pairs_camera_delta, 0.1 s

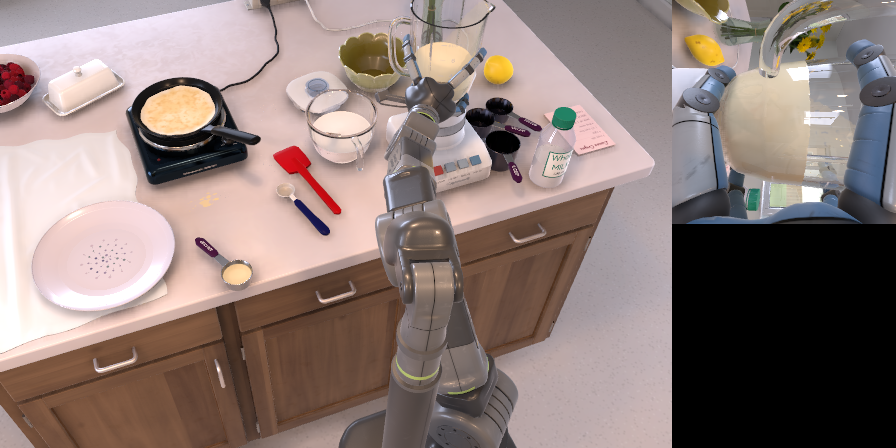R 216 -309 1415, 33 -71 63, 66 -31 -69, 150, tips 0 -78 148, 95 -11 140, -9 90 142, -73 -5 146. Camera 1119, 0 -65 -76

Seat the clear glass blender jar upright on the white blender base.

position x=+7 y=-7 z=+0 rotation rx=+0.6 ry=-0.3 rz=+0.3 grip=-13 thumb thumb_x=+0 thumb_y=+13 thumb_z=+2 index index_x=-23 index_y=+11 index_z=+9 middle middle_x=+9 middle_y=-23 middle_z=+6 ring ring_x=+44 ring_y=+4 ring_z=-2
